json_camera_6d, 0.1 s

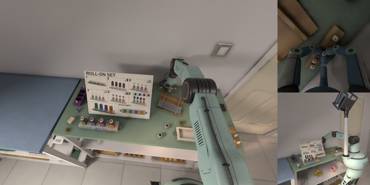R 230 -35 982, -5 57 82, 3 -82 57, 11, tips 0 -14 133, 12 7 132, -11 6 133. Base. Camera 1562, 0 -62 -78
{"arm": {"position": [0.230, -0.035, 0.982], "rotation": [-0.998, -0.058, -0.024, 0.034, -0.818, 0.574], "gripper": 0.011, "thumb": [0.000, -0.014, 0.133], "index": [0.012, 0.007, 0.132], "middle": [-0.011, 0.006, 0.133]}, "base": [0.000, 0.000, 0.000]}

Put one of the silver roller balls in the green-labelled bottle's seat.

{"arm": {"position": [0.230, -0.038, 0.977], "rotation": [-0.998, -0.058, -0.023, 0.034, -0.818, 0.575], "gripper": 0.000, "thumb": [0.000, -0.012, 0.131], "index": [0.010, 0.006, 0.131], "middle": [-0.008, 0.005, 0.131]}, "base": [0.000, 0.000, 0.000]}
